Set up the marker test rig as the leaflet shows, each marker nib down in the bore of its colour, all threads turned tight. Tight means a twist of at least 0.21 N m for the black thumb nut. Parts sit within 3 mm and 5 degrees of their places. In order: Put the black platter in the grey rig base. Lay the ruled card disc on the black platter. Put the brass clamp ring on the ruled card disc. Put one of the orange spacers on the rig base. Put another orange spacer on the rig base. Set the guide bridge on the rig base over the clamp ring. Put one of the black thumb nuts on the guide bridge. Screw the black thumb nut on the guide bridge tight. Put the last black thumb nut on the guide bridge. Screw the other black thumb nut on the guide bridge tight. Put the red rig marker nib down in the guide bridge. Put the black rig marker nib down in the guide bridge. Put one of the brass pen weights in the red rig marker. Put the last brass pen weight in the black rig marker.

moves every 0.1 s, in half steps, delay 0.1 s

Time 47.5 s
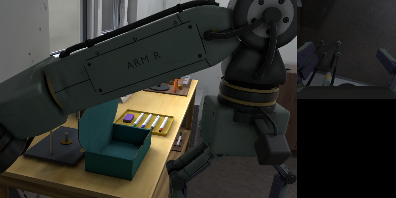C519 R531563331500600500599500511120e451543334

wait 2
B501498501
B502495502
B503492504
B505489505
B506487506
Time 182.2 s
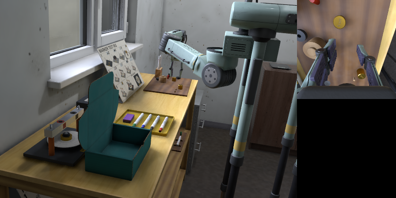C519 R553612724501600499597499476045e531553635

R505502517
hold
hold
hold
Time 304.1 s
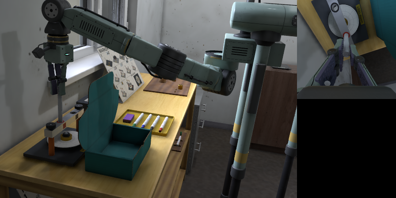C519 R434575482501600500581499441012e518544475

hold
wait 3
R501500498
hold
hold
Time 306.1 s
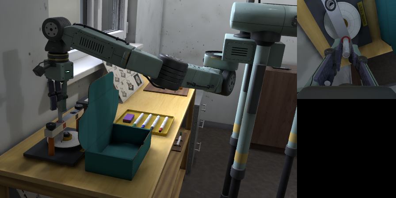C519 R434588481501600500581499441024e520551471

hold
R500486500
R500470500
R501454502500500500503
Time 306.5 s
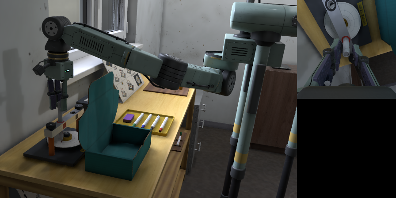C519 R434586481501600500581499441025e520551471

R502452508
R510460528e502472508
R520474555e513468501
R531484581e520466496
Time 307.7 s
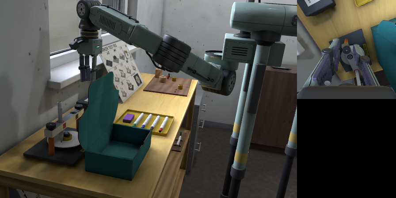C519 R450574524501600499581499441028e521538475

R539494607e471496531
R541494607502500499500e466500535
R539494607e466494541
R538494606e469482546
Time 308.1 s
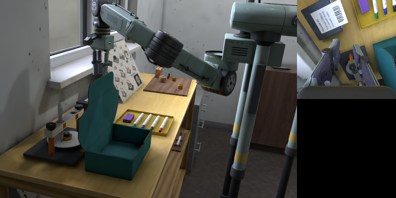C519 R459573549500600500581499441028e515536482

R541496609e469480552
R541496607e470480556
R540496605e469482561
R539494607e465492566
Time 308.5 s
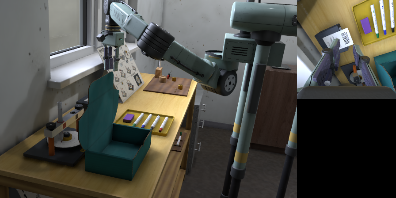C519 R467572572501600500581499441028e509532492

R538496606
R539500607
R539504607e460514580
R541508609e462518586
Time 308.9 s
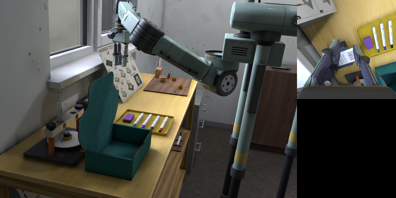C519 R475571594501600500581499441028e501530507

R538512606e473508587
R539514607e482498590
R541514607e489496593
R540514605e493498593
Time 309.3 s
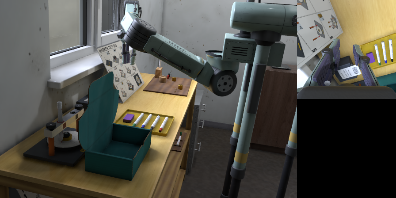C519 R483574616501600500581499441028e495532526

R538514604502500501500e498500594
R539514607e503502599
R538514606e510504599
R541514607e515508602
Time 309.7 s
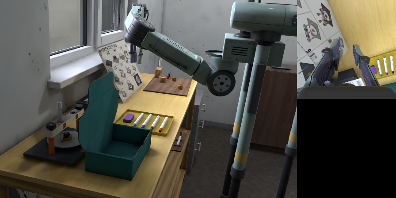C519 R491577638501600500581499441028e494532546

R541514607e521510602
R541514607e527512602
R537514602e532514599
R535514592e534516590
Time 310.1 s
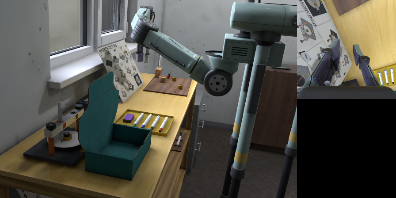C519 R499580660501600500581499441028e498534568

R529512579e535516577
R520508557e527512557
R512506534e518506532
R502502516
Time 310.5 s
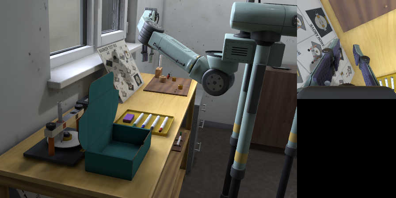C519 R505582675501600500581499441028e505537585

hold
R498498501
hold
hold
B500498500
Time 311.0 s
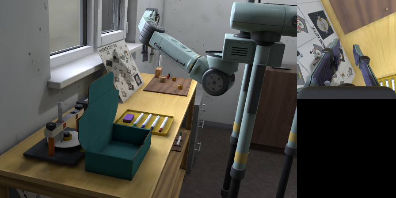C519 R505582676500600500581500441028e506537587

B500494500
B500488500
B500483500
B500479500
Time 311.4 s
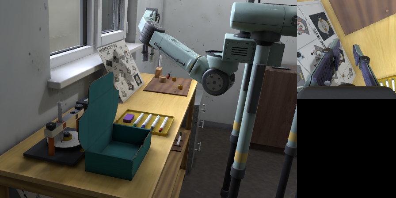C519 R505582678500600501581500441028e507537589

B500475499
B500471499
B500467499
B500464500
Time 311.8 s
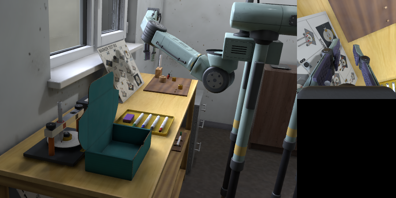C519 R508582688500600501581500441028e509537599

B500461500
B500459499
B500457499
B500456499
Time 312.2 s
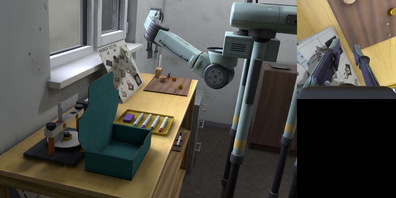C519 R512582703500600501581500441028e513537614

B500455500
B499454499
B499454499
B500455499
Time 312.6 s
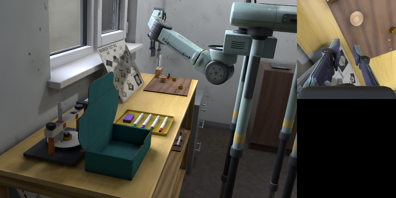C519 R517582722500600500580500441028e518537632

B500455500
B500457500
B500459499
B500463499
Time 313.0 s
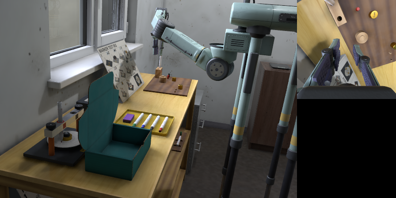C519 R522582740500600500580500440028e523537650

B500465499
B500469500
B500472500
B500477500
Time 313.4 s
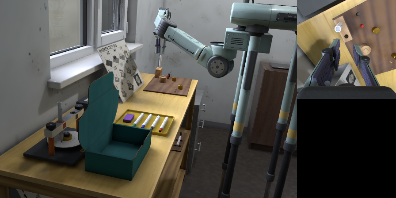C519 R526582754500600500580500440028e527537665

B500481499
B500485499
R499500498 B500489500
hold
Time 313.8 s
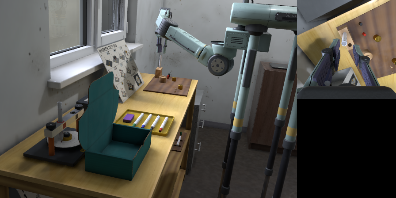C519 R528582762500600500580500440028e529537673

hold
hold
hold
hold
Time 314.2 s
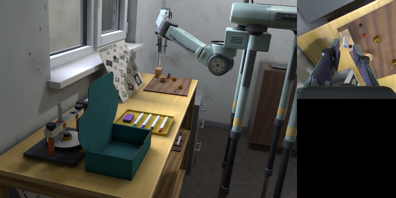C519 R528582763500600501580500440028e529537674

R498516501
R494532500
R494546500498500501500
R496548499
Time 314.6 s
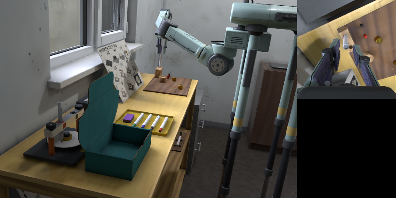C519 R528585763500600500580500440028e528539674

R500536500
R500524500
hold
hold
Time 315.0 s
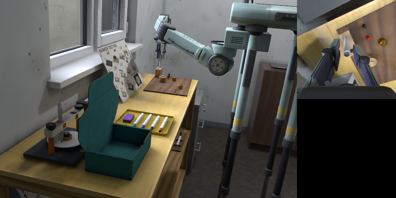C519 R527593763500600500580500440028e526543674

hold
R500500500500500500472
hold
hold
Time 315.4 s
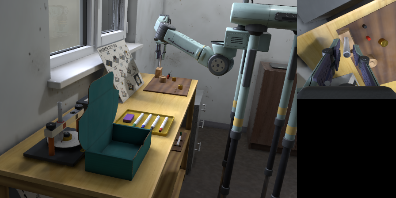C519 R527593763500600500580500440024e526543674

hold
hold
hold
hold
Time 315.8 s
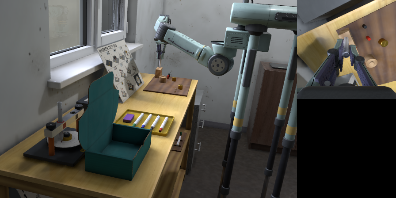C519 R527593763500600500580500440012e526543674

hold
R500484500e506486498
R500464500
R500436500
R500420500
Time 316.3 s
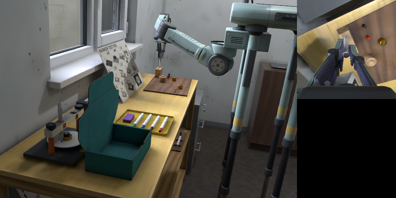C519 R527590763500600500580500440012e527541674

R499426496e520466503
R497440488
R487462462
R478478436
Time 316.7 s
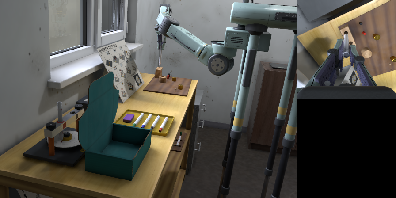C519 R527575762500600500580500440012e530534675

R468484409e459480408
R465488398
R462490390e454506397
R461492386
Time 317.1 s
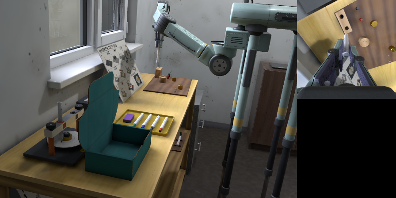C519 R521571746499600500580501440012e523531658

R459494387
R462494390e481502397
R462494390e489500397
R462494388e493502396
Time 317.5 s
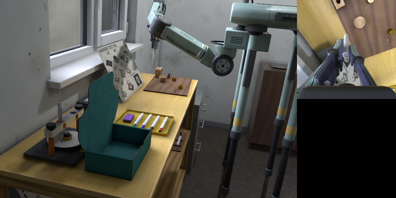C519 R514570723500600500580500440012e516533636

R462494388e498508399
R462494388e503510401
R462494388e511508401
R462494390e522498402
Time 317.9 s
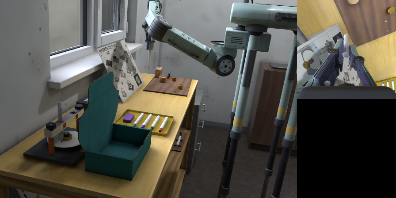C519 R506568700500600500580500440012e516534614

R462496388e526502407
R462494390498500499500e526508416
R462496390e525516420
R462494390e528518423
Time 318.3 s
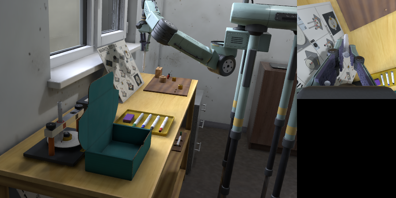C519 R499567677500600500580500440012e521535595

R462494390e530518429
R462494390e539506433
R462496390e542502436
R462494390e549490440
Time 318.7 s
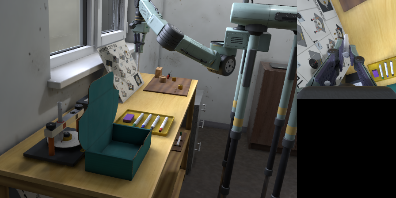C519 R491566654501600500580499440012e528538579

R463494392e550484448
R462494390e544492456
R462492390e531506464
R463492392e531504468
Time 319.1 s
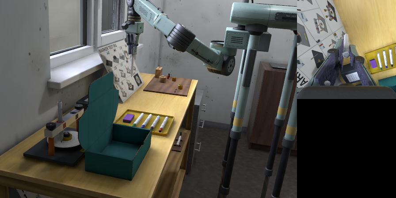C519 R485565634501600500580499440012e538537568

R463494392e537484475
R462494390498498499500e534482480
R462492390e523494485
R462494390e513504488
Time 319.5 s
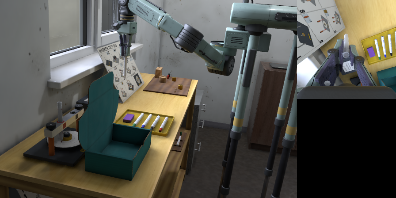C519 R477564612501600500580499440012e545536562

R466496402e508506491
R472496416e505504495
R479498441e501502498
R487500462498502501500
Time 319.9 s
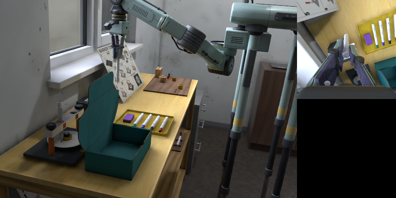C519 R470562588502600500581498441012e546537560

R494500485
hold
hold
hold
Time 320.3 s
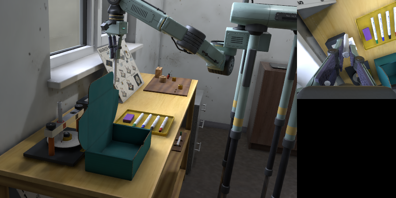C519 R468562583502600499580498440012e546537560

hold
B500503500
B500507500
B500512500
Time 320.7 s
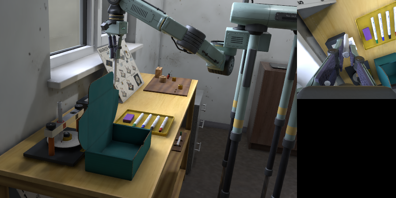C519 R468562583502600498580498440012e546537560

B500517501
B500522501
R499500498 B500527500
B500531500
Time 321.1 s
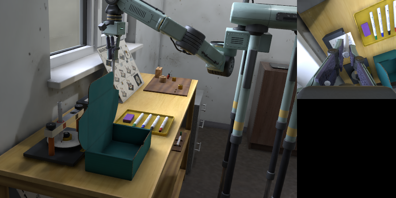C519 R466562575502600499580498440012e545537554

B500534501
B500536501
B500540501
B500542500
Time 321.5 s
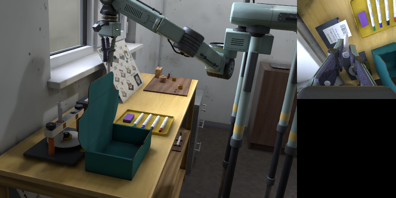C519 R462562561502600499580498440012e541537540

B500543501
B500544501
B500545501
B500545500
